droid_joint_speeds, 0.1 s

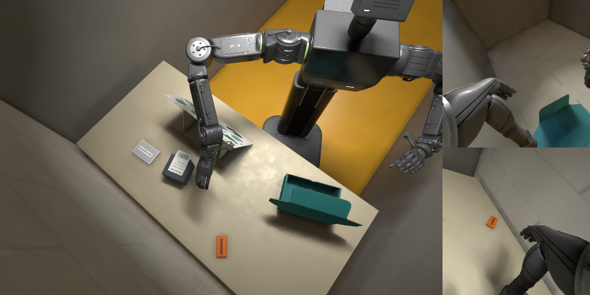R joints 102 80 -122 105 58 -40 48, 513 -416 246, 2 0 -100, 100 -9 2, 81, tips 13 -24 96, 18 102 96, 3 103 97, -11 103 94, -24 98 78. L joints -45 49 15 113 1 49 53, 356 284 280, 64 -69 -34, -32 17 -93, 81, tips 12 10 103, 18 -88 105, 3 -89 106, -10 -90 103, -24 -88 86. Torso joints 839. Base. Camera 749 -261 1264, -33 -12 -94, -20 98 -6

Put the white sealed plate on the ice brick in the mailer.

[-0.04, 0.03, 0.07, -0.12, 0.17, 0.02, -0.24, 0.00, 0.000, 0.000, 0.000, 0.000, 0.000, 0.000, 0.000, 0.000, 0.000, 0.000, 0.000, 0.000, 0.000, 0.000, 0.000, 0.00, 0.00, 0.00, 0.00, 0.00, 0.00, 0.00, 0.00, 0.000, 0.000, 0.000, 0.000, 0.000, 0.000, 0.000, 0.000, 0.000, 0.000, 0.000, 0.000, 0.000, 0.000, 0.000, 0.000, 0.000, 0.000, 0.00]
